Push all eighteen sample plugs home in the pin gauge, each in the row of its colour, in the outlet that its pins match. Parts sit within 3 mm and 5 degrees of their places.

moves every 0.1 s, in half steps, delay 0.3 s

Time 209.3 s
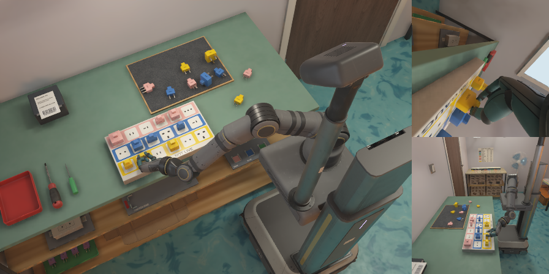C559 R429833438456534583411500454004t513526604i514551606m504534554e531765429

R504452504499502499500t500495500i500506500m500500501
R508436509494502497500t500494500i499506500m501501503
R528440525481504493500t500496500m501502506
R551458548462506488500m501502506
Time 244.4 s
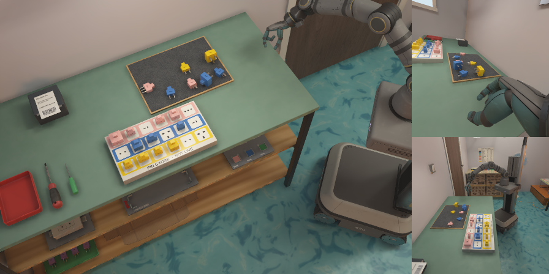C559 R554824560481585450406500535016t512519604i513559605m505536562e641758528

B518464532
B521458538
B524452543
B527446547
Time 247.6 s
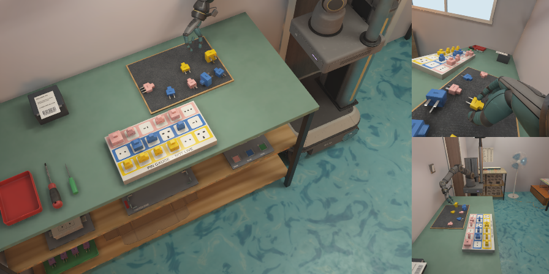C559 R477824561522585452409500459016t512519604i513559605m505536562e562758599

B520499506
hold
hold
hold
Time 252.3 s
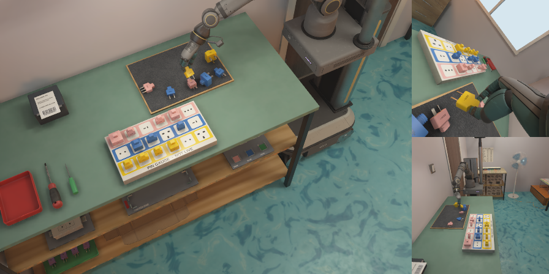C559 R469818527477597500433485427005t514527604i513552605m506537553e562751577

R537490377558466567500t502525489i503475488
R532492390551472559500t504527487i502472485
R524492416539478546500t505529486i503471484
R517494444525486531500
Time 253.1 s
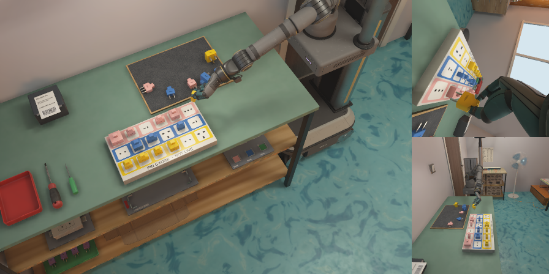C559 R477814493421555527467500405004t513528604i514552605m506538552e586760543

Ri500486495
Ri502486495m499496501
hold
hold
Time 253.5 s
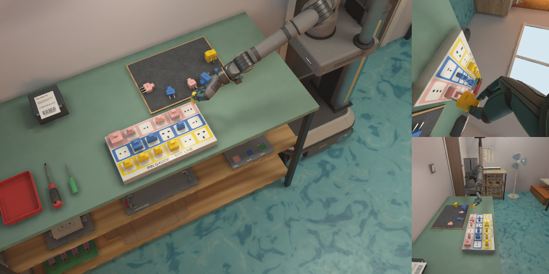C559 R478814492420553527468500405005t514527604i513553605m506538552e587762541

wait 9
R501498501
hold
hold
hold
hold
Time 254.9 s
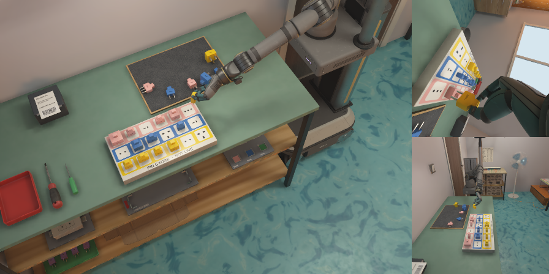C559 R478814492420553527468500405003t515527604i513552605m505534553e587762541

B500502499
B498508496
B495516492
B492526488
B490535483
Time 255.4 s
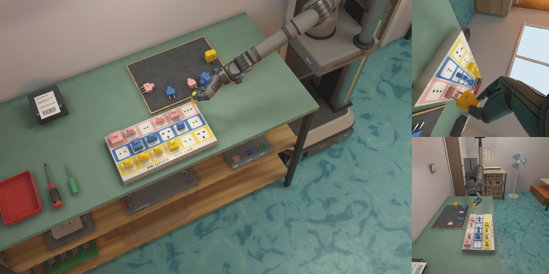C559 R478814493420553527468500405003t515527604i513552605m505534553e587762541

R501500499 B489543479
B487550475
B485557472
B483563469
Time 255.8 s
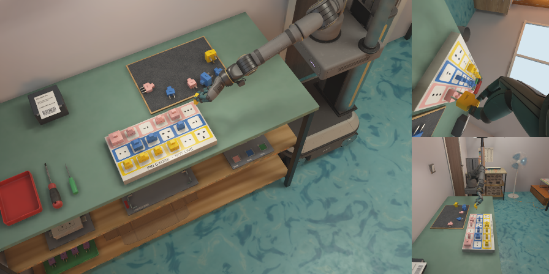C559 R481813490421553530465500406003t515527604i513552605m505534553e592762535

B482567467
B482571466
B481573464
B481574464
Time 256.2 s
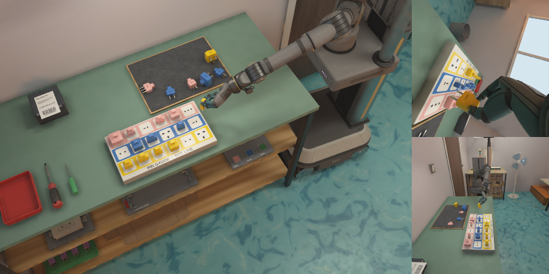C559 R487814484423553536458500409003t515527604i513552605m505534553e601762520

B481574464
B481573465
B482570465
B483566467
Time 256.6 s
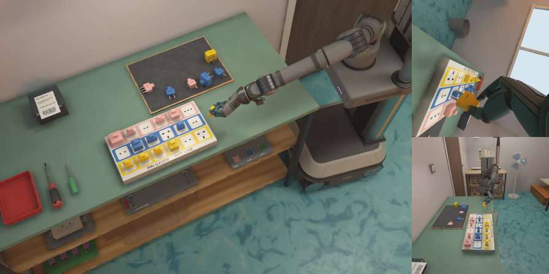C559 R496814473428553544448500414003t515527604i513552605m505534553e615762494

B484561470
B485556473
B487549476
B489541480
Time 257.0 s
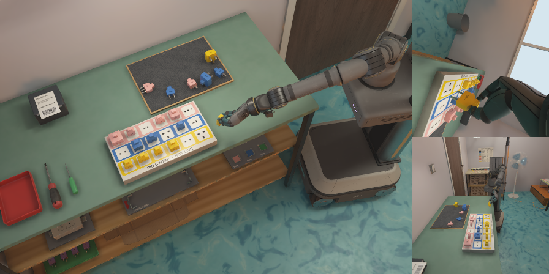C559 R503814464432553551440500420003t515527604i513552605m505534553e623762475

B491532484
B493523488
B496514493
B499507496
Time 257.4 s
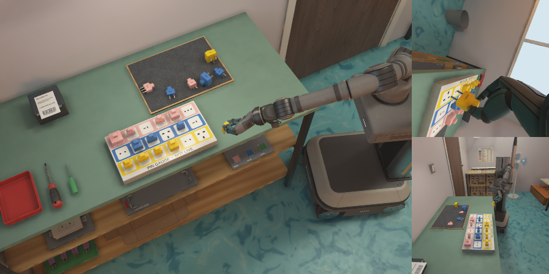C559 R507814457436553555435500424003t515527604i513552605m505534553e627762461

B503509494
B506517486
B511530477
B515541468
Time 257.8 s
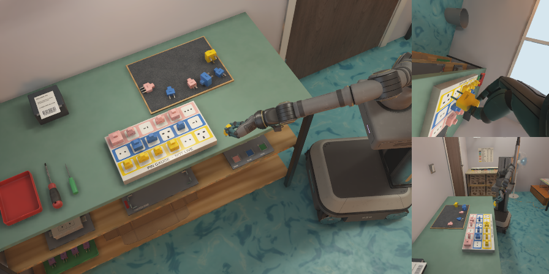C559 R508814455437553556434500425003t515527604i513552605m505534553e628762458

B519550461
B522557455
B525562451
B527566448
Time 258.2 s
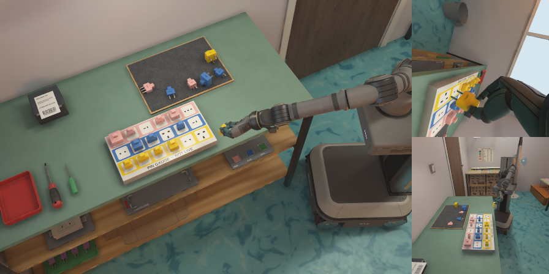C559 R503813455440553559430500429003t515527604i513552605m505534553e622762451

B527567447
B526565448
B524561451
B522556456
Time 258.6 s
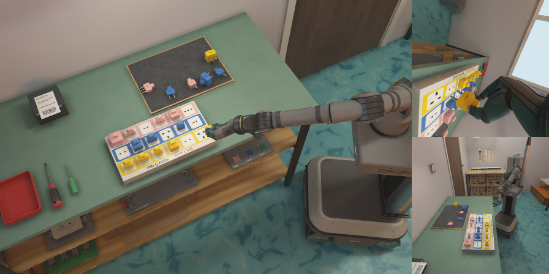C559 R490814455448553567421500439003t515527604i513552605m505534553e608762435

B518548462
B515538469
B510527478
B506516488
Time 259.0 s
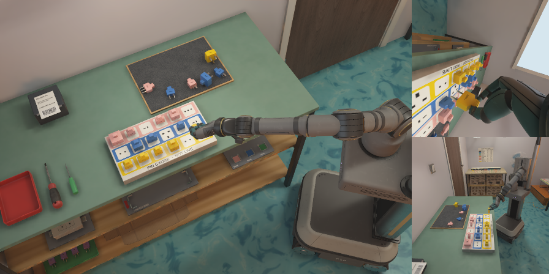C559 R476814457458553573413500450003t515527604i513552605m505534553e591762421

hold
hold
hold
hold
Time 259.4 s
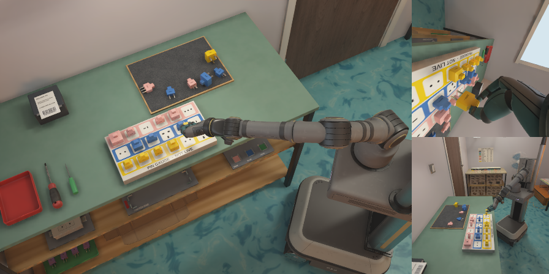C559 R470814458463553576410500456003t515527604i513552605m505534553e582762415

hold
hold
hold
R501510501499498499500
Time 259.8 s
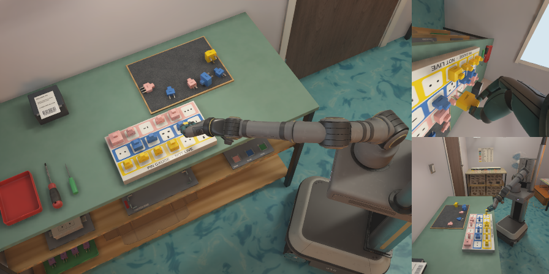C559 R470814458463553576410500456003t515527604i513552605m505534553e582762415

R500524500499496496500
R500538500499492493500
R500546500500492492500
R501548501499492493500
R501546501
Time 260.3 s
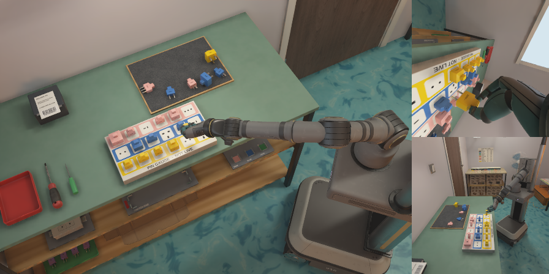C559 R470817458462554575411502454003t515527604i513552605m505534553e581762416

R501538501
R501528501
R501516501
R500508503
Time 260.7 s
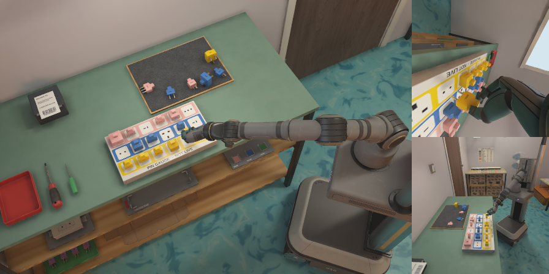C559 R470824458462555574413505451003t515527604i513552605m505534553e579764419

hold
hold
hold
hold
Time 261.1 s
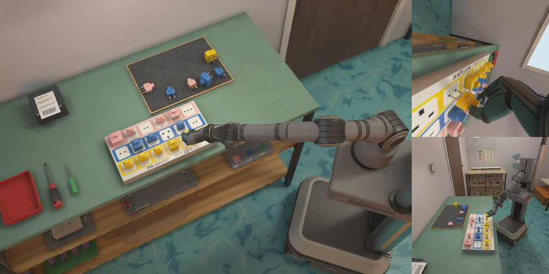C559 R470826458462556574413504451003t515527604i513552605m505534553e579765419

R501500501501498501500
R501504501503496503500
R501506501
R501508501
R501510501
R501510501
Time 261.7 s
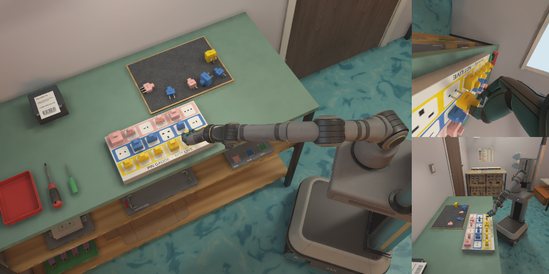C559 R470827458460555574413504450003t515527604i513552605m505534553e579765419

R500510500
R499508501
hold
R500504503
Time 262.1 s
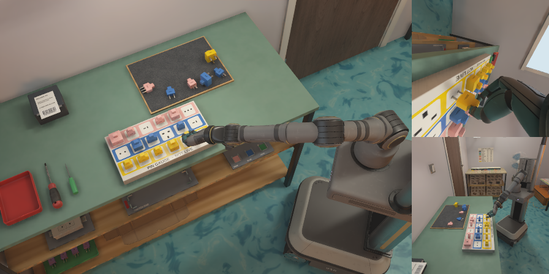C559 R470829458460554574414504450003t515527604i513552605m505534553e579766419

hold
hold
R503510503
R503518503
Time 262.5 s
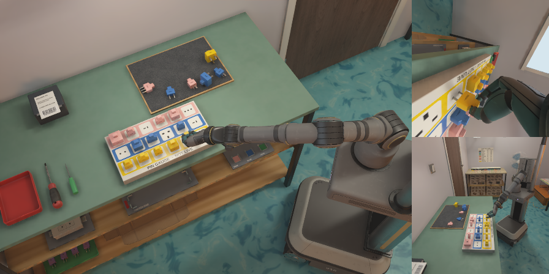C559 R470829458459554574414504450003t514527604i513552605m505534553e578766419

R503524503
R503530503
R501528504
R503530506
R503528506
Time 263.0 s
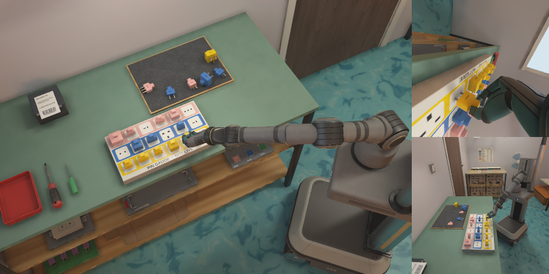C559 R470831458459554574414504450003t514527604i513552605m505534553e578768418

hold
R503520506
R501508504
R501500504
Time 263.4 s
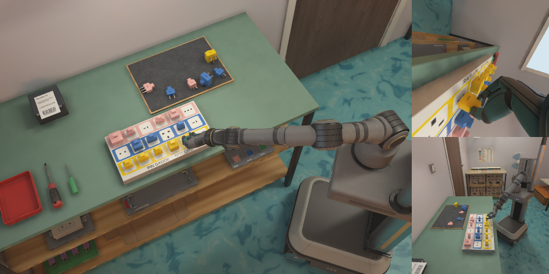C559 R470833458458553574414503449003t512528604i513553605m505534553e577769418

R500494503
hold
R500494503
hold
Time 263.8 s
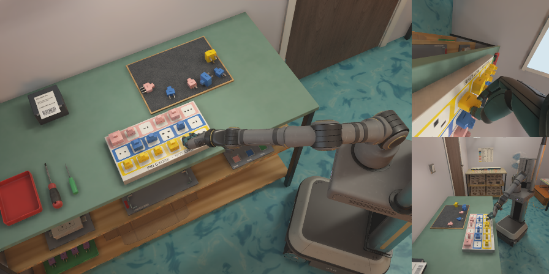C559 R470833458459554574414503450003t513528604i513553605m505534553e577769418

hold
hold
Rt501506498i501493498
Rt499500500i499500500
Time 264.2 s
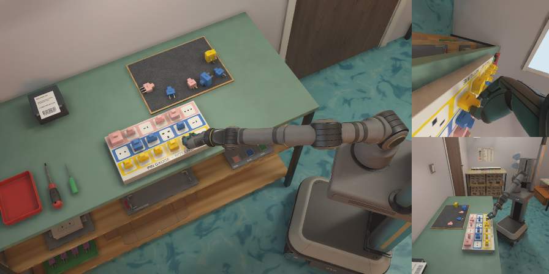C559 R470833458460554574414504450003t514528604i513553605m505534553e578768418

Rt500499500i500501500
R501496501t500499500i500502500
R501488501t500498500
R501476504499502499500t500497500i500502500
R506462513490508492500t499495500i500504500m500501504
R512454525477516486500t499495500m501501505
R522458542457528477500m501501505
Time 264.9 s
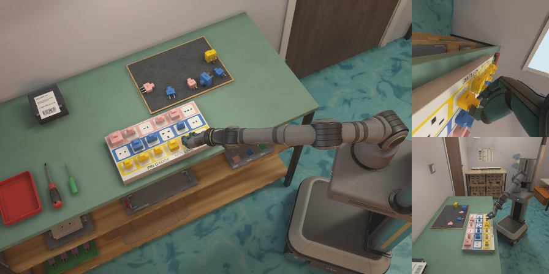C559 R470832458460554574414504450007t514525604i513556605m505534553e578767418

R530468557439538469500m500501504
R536478567424544467500t499499500m500502504
R539486570415548466500
R540488571409548471500m500501501
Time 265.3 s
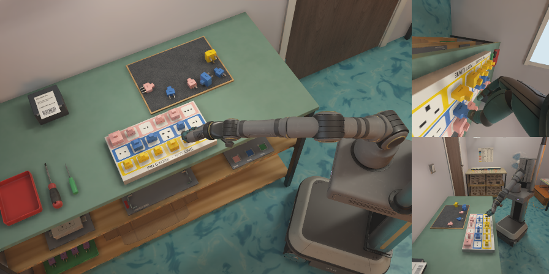C559 R472826461468564570411505456014t514521604i513559605m505535558e579763423

R540492571406548474500t500499500m500500501
R540494577403546483500m500500501
R540498583401544490500
R542500594401544498500
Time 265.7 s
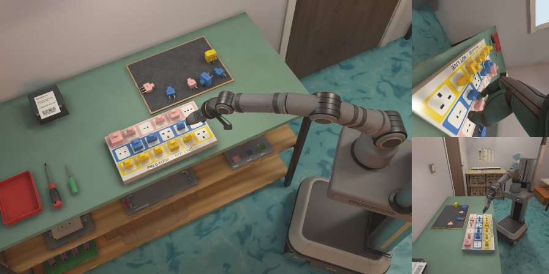C559 R478825471497591541403507477016t513520604i513560605m505536561e578761440

R546502604401542506500
R552504614403538515500
R555504617411536521500
R550504600428528522500
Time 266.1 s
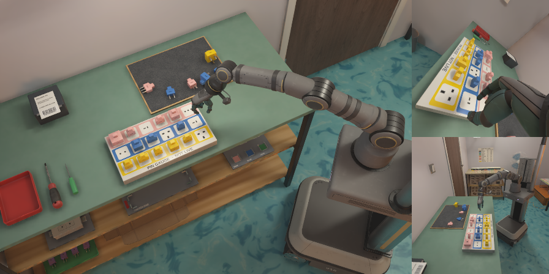C559 R485824481509599488400509498016t513519604i513560605m505536562e578769458

R540502577450520519500
R525502545471512513500
hold
hold
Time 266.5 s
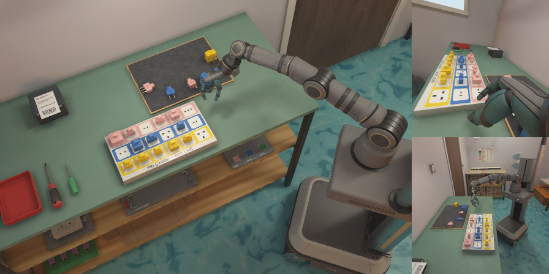C559 R493824498493581441401503516016t513519604i513560605m505536562e584780476

hold
hold
hold
hold
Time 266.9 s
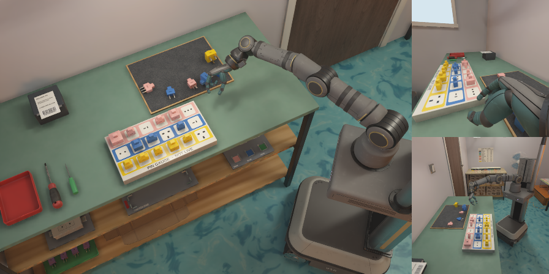C559 R495824503485572432402500521016t513519604i513560605m505536562e587784480

R500502497
hold
hold
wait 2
R500498500 B500498502
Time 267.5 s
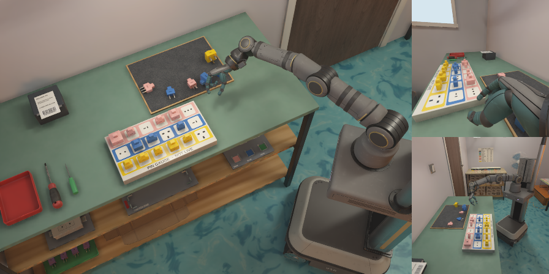C559 R495825503485572432402500521016t513519604i513560605m505536562e587783480

B498491509
B495480519
B493468530
B491458540
B490449549
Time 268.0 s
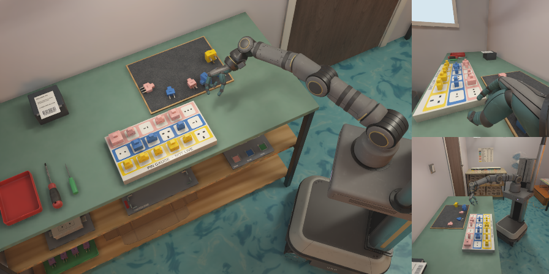C559 R495825502487572432402500519016t513519604i513560605m505536562e587783481

B489442556
B488435562
B488431567
B487428569
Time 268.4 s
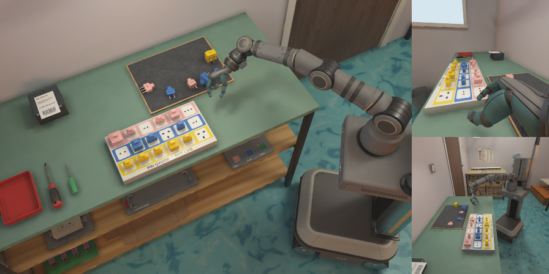C559 R497824499494572431400500508016t513519604i513560605m505536562e591783488

B487427570
B487429568
B488432566
B489437560
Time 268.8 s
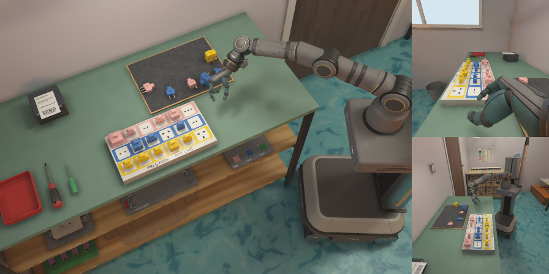C559 R500824495507572431401500490016t513519604i513560605m505536562e594783500

B489443554
B491452546
B492462538
B494473527
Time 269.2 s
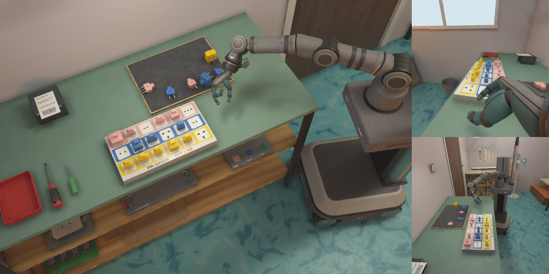C559 R504824492519572433404500472016t513519604i513560605m505536562e595783514

B496484516
B499492507
B501491503
B503483504
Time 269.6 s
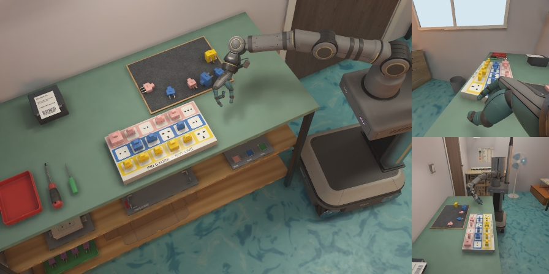C559 R506824490526572436407500463016t513519604i513560605m505536562e595783522

B504471508
R498500504 B506460512
B508451515
B509443517
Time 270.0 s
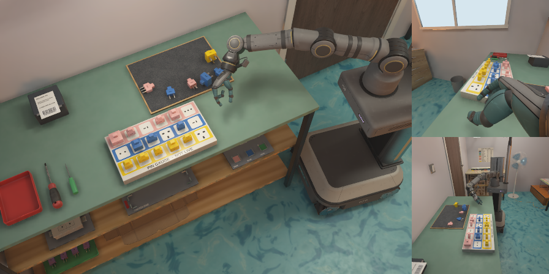C559 R505824492526572436408500462016t513519604i513560605m505536562e594783525

B510437518
B511431520
B512428521
B512427522
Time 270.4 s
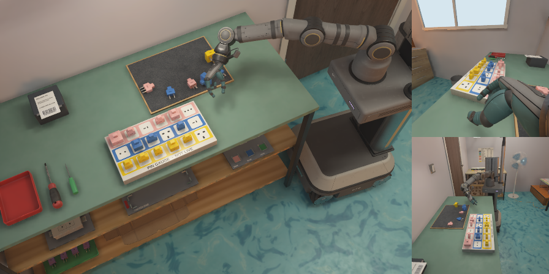C559 R498824503529572437409500458016t513519604i513560605m505536562e586783539

B512428522
B512430521
B511433520
B509439518
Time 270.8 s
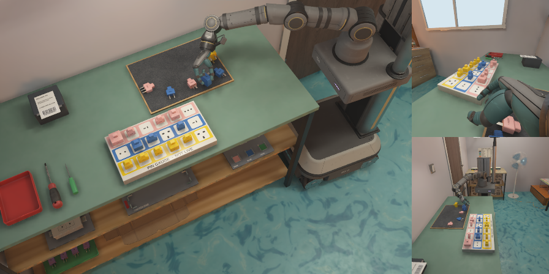C559 R487824519533572439412500453016t513519604i513560605m505536562e573783559

B508447516
B507456513
B506466510
B503477507
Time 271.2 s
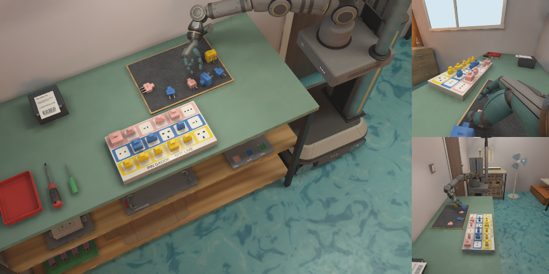C559 R476825533536572441415500448016t513519604i513560605m505536562e560783578

B502488504
hold
hold
hold
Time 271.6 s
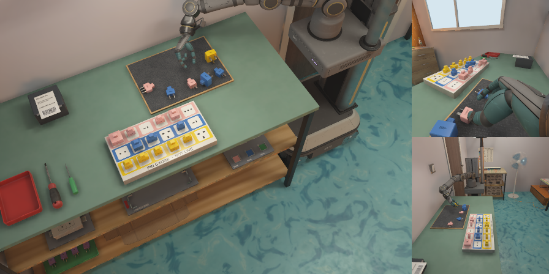C559 R470824540538572442416500446016t513519604i513560605m505536562e551783589

hold
hold
B503496500
B510490500
B515485501
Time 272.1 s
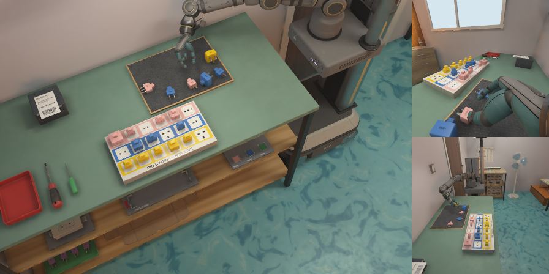C559 R470824540537572442416500446016t513519604i513560605m505536562e551783589

B512488501
hold
hold
hold
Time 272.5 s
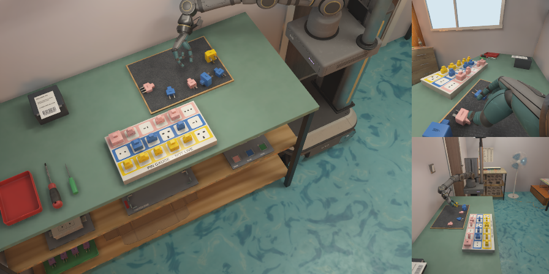C559 R466824541537572442416500446016t513519604i513560605m505536562e547783590

hold
R500502500
R505512493
R509526486
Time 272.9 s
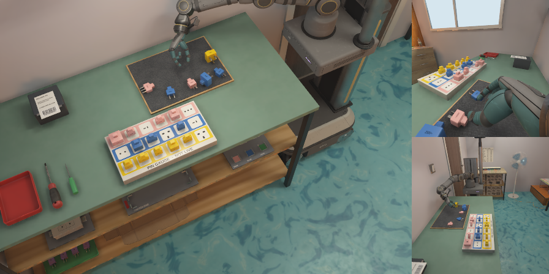C559 R465824541538572442416500445016t513519604i513560605m505536562e545783591

R515542475500502500500
R520556468
R521562467
R517560471
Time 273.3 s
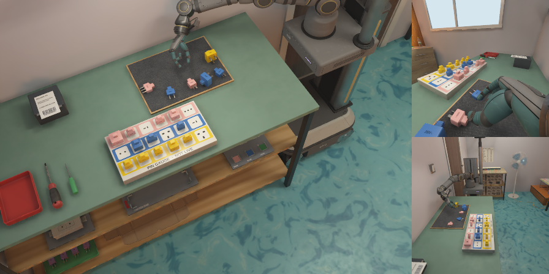C559 R465826541538572442416500445016t513519604i513560605m505536562e545782591

R511558482
R506552492
R503542497
R501530499
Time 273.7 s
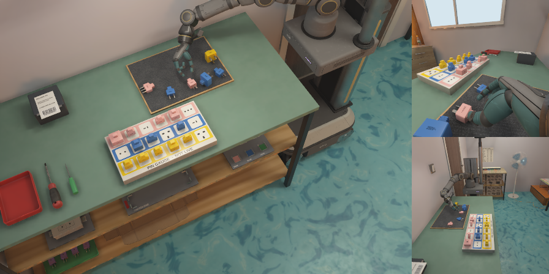C559 R468835536537572442416500446016t513519604i513560605m505536562e546780589

R500516500
hold
hold
hold
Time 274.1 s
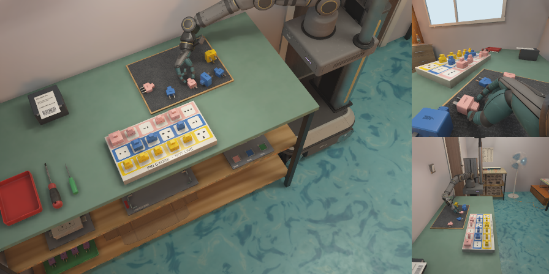C559 R469843534537572442416500446016t513519604i513560605m505536562e545784589

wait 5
Rt500504500i500495500
R501500501
Ri500495500
Rt500503501i500495500
Rt500503501i500495500
